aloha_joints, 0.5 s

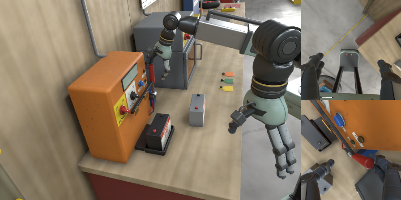R joints 45 105 155 0 -83 33, 506 -629 262, 26 -26 -93, 17 -94 31, 81, tips 0 -49 145, 12 49 147, -12 49 147. L joints -20 114 170 0 -114 110, 558 -19 336, 0 0 -100, 0 -100 0, 126, tips 0 75 145, 12 -74 147, -12 -74 147. Torso joints 715. Camera 896 229 730, -31 -78 -55, -89 44 -11
[-0.355, 1.981, 0.170, -0.001, -1.981, 1.926, 1.00, 0.000, 0.075, 0.145, 0.012, -0.074, 0.147, -0.012, -0.074, 0.147, 0.788, 1.827, 0.155, 0.001, -1.452, 0.570, 0.65, 0.000, -0.049, 0.145, 0.012, 0.049, 0.147, -0.012, 0.049, 0.147, 0.715]

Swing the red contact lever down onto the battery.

[-0.354, 1.981, 0.170, -0.001, -1.981, 1.925, 1.00, 0.000, 0.075, 0.145, 0.012, -0.074, 0.147, -0.012, -0.074, 0.147, 0.788, 1.839, 0.101, 0.004, -1.594, 0.569, 0.63, 0.000, -0.050, 0.145, 0.012, 0.047, 0.146, -0.012, 0.047, 0.147, 0.715]
